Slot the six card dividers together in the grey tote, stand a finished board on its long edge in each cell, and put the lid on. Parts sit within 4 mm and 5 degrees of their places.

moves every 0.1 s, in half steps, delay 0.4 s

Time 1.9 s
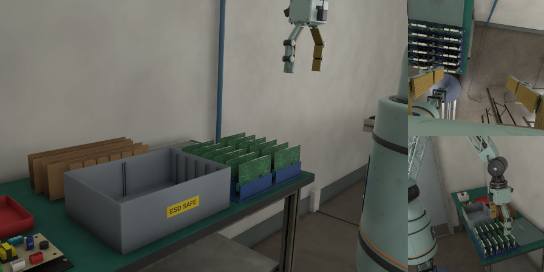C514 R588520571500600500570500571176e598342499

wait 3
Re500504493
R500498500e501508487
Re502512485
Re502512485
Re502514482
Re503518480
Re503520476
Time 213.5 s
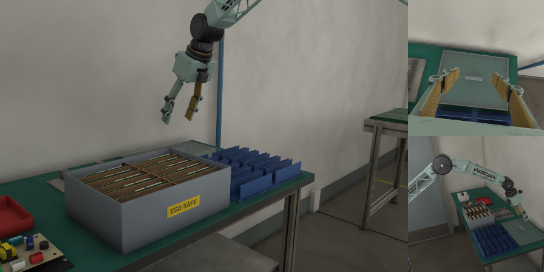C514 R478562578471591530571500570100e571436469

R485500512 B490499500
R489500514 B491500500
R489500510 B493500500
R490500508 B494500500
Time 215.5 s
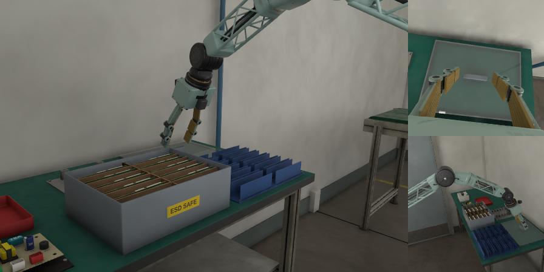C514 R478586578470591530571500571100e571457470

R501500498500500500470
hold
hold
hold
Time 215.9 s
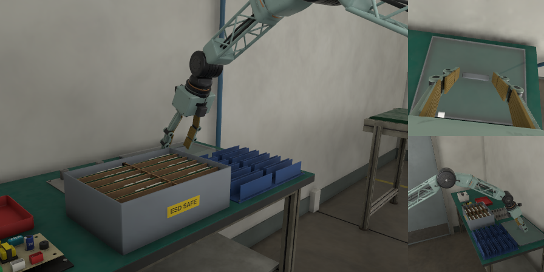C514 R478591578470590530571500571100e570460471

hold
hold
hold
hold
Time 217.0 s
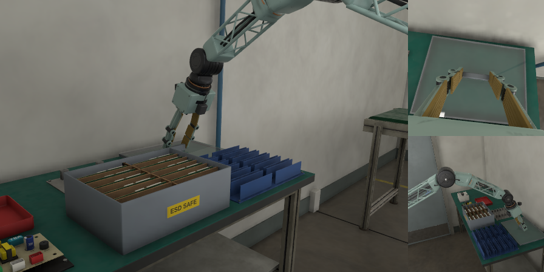C514 R478586577470590530571500571079e570457470

R493440409
R493466390
R492484383497498498500
R493498381
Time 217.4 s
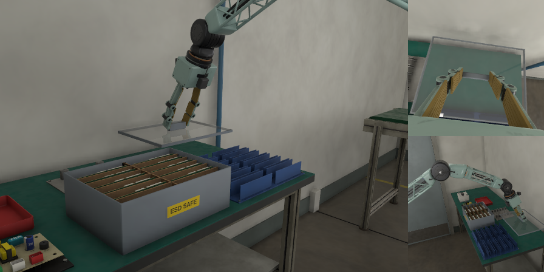C514 R478564574469590530571500571079e574444464

R492500383
R492498383
R492498383
R492498383
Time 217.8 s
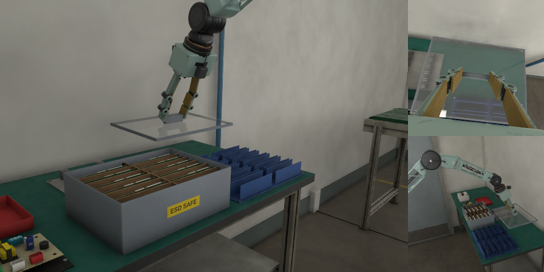C514 R476555553469590532571500571079e575427450

R492498383
R493498381
R491498382497498498500
R491500382
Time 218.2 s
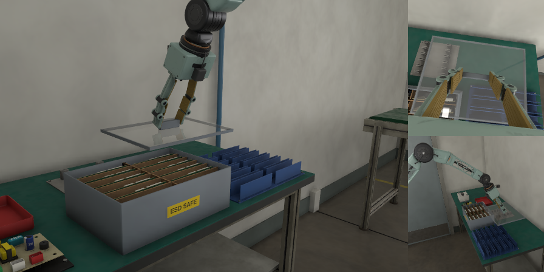C514 R475555529469590531570500571079e575416436

R492498383
R492498383
R492498383
R492500383
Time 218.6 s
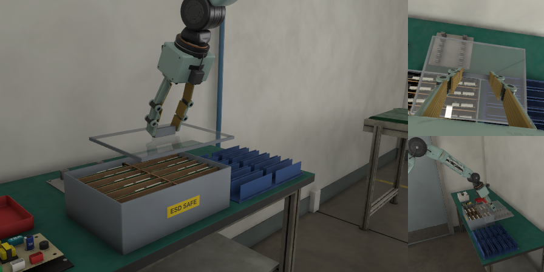C514 R473555504469590531570500571079e575407423

R493500390
R495510417
R495520450
R499518478
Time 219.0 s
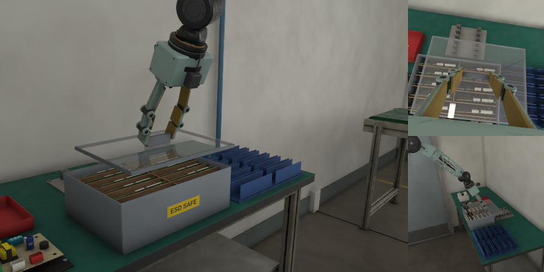C514 R472555480469590531570500571079e575401409

hold
R500498500
hold
hold
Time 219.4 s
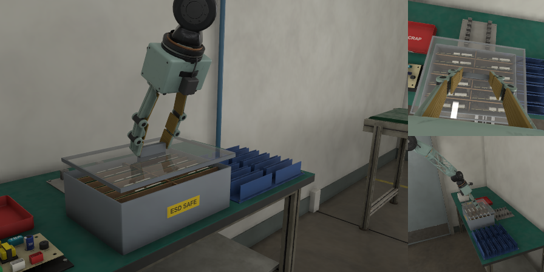C514 R471557462469590531570499571079e573399400

hold
R501482510
R503468525
R506470560
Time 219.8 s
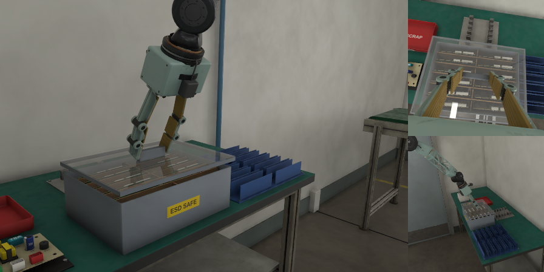C514 R471558461469591529570500572079e573399400

R507490591
R506502612
R509498616
R510498614
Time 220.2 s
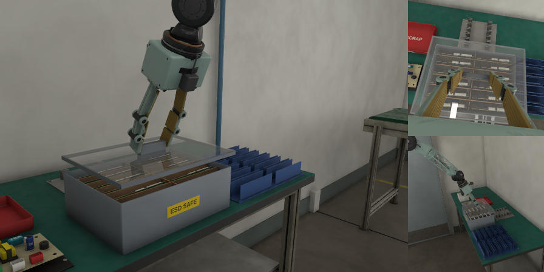C514 R471554465470591529570500572079e574398401

R510498614
R508498613
R508498613
R508498613
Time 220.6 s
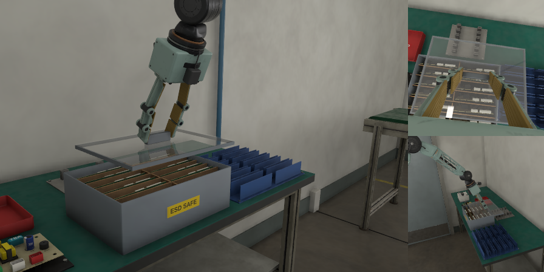C514 R472554487470591528569501572079e575402412

R510500614
R508498613
R508498613505502503500
R509500611
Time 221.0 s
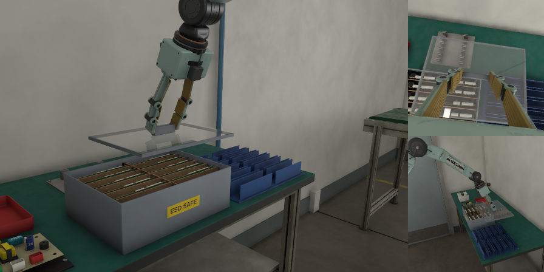C514 R473554510470591528569501572079e575409425

R508500613
R508498613
R508498613
R508498613
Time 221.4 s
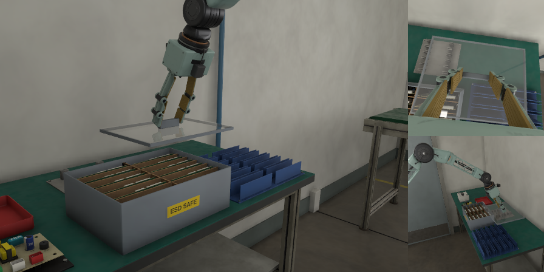C514 R475554534470591528570501572079e575417438

R507502610
R507512603
R503526586
R503546553506502501500
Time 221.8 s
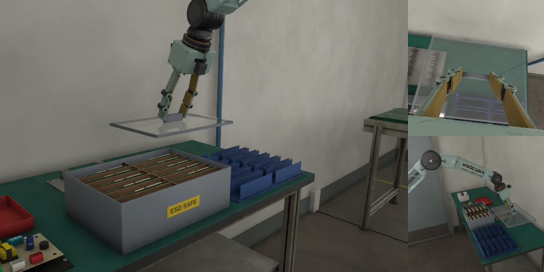C514 R476554557470591528570501572079e575429452

R502560520
R500566500
R500568496
R498570496
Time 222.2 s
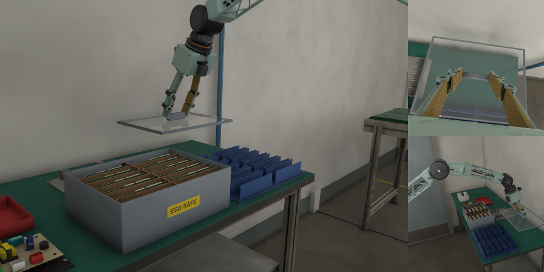C514 R478558577470591528570501572079e575444465

R499566497
R499566497
R501566498
R501556498
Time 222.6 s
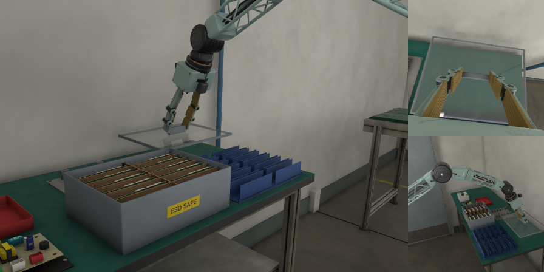C514 R478572578470590530570500571079e573449467

R501546498
R501524498
hold
hold
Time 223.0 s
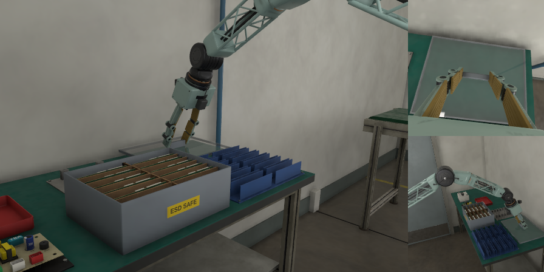C514 R478586578470590530570500571079e571456470

hold
R500502500500500500520
hold
hold
hold
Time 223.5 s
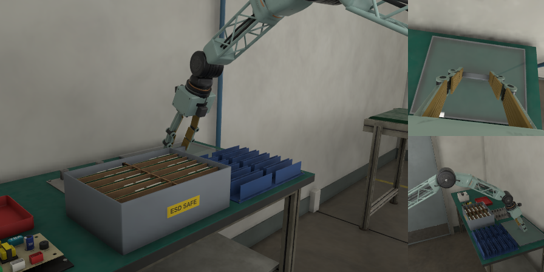C514 R478591577470590530570500571079e570459471

R500500500
hold
R500486500
R500464500
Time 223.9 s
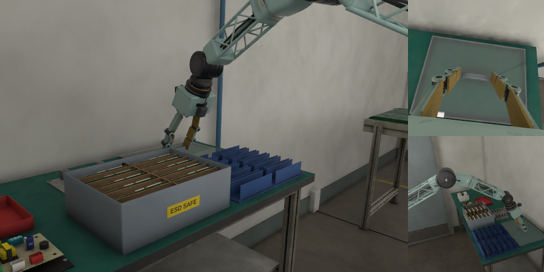C514 R478591577470590530570500571098e570459471

R500436500
R500416500
R500406500
R499404497
R496416479498500499481
